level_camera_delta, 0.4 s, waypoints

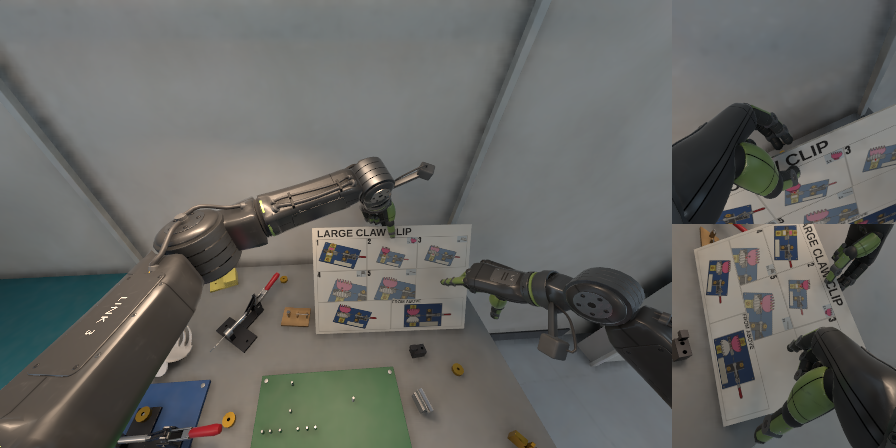R 306 459 298, 7 96 28, -75 -13 65, 72, tips 15 -12 123, 16 106 124, 6 44 75, -10 40 66, -21 39 60. L 140 380 449, 34 94 -9, 3 -11 -99, 29, tips 16 -27 124, 24 -71 125, 6 -72 124, -10 -40 65, -21 -39 58. Base. Head -3 39. Camera 636, 0 63 78, 100 0 0

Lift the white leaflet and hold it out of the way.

R500500500500500501501t500500500i501500500m500500500r500500500l500500500 L499517500501499500509t500507501i500497500m500498501r500500502l500500502 B500500500
